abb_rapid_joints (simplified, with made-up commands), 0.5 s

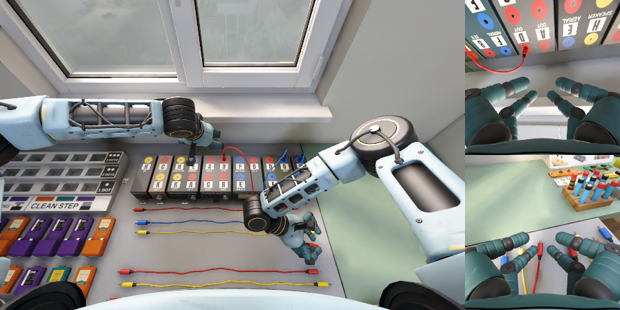R joints 83 14 -134 111 92 -104 -63, 236 -245 66, -22 -84 -50, -97 25 0, 32, tips 19 -24 109, 19 24 109, -19 15 131, -19 -15 131. L joints 96 39 -105 115 61 -67 -16, 515 87 196, 49 -10 -87, 17 98 -1, 32, tips 19 24 109, 19 -24 109, -19 -16 131, -19 16 131. Torso joints 724. Base. Head 0 53. Camera 128 1 636, 60 0 -80, 0 -100 0
T_ROB_R: MoveAbsJ [82.6,14.2,-134.5,110.7,91.9,-104.2,-63.0], v10, fine, tool0;
T_ROB_R: g_MoveTo 31.9;
T_ROB_R: Set_thumb [18.6,-24.0,109.1];
T_ROB_R: Set_index [18.6,24.1,109.1];
T_ROB_R: Set_middle [-18.6,15.0,131.3];
T_ROB_R: Set_ring [-18.6,-15.0,131.3];
T_ROB_L: MoveAbsJ [96.3,39.1,-104.7,114.5,61.0,-66.8,-16.0], v10, fine, tool0;
T_ROB_L: g_MoveTo 31.8;
T_ROB_L: Set_thumb [18.6,23.9,109.2];
T_ROB_L: Set_index [18.6,-24.0,109.0];
T_ROB_L: Set_middle [-18.6,-15.8,131.1];
T_ROB_L: Set_ring [-18.6,15.6,131.0];
Set_torso [723.9];
Set_base [0.0,0.0,0.0];
Set_head [0.0,53.0];

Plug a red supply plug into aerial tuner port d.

T_ROB_R: MoveAbsJ [82.5,13.5,-135.5,110.1,91.8,-102.8,-63.2], v10, fine, tool0;
T_ROB_R: g_MoveTo 31.7;
T_ROB_R: Set_thumb [18.6,-24.2,109.3];
T_ROB_R: Set_index [18.6,23.8,109.3];
T_ROB_R: Set_middle [-18.6,15.3,131.4];
T_ROB_R: Set_ring [-18.6,-15.4,131.4];
T_ROB_L: MoveAbsJ [96.2,39.2,-104.7,114.4,61.0,-66.7,-16.1], v10, fine, tool0;
T_ROB_L: g_MoveTo 32.0;
T_ROB_L: Set_thumb [18.6,24.0,109.3];
T_ROB_L: Set_index [18.6,-24.3,109.1];
T_ROB_L: Set_middle [-18.6,-15.8,131.3];
T_ROB_L: Set_ring [-18.6,15.9,131.2];
Set_torso [725.1];
Set_base [0.1,0.0,0.0];
